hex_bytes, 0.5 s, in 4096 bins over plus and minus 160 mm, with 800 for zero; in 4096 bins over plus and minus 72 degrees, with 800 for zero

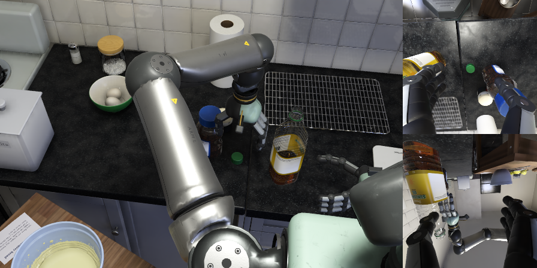R 313 936 660, -98 13 15, -16 -1 -99, 122, tips 0 -71 145, 23 69 147, 0 69 147, -23 69 147. L 108 929 805, -1 100 0, -97 -1 26, 96, tips 0 58 145, 23 -56 147, 0 -55 147, -23 -55 147. Camera 1087, 0 75 66, 100 0 0

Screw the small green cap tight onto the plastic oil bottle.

7FB66C7C17897F27EC0898008008008008008008008008008008008007958068A88097FC6D93DC800800800800800800800800800800800800
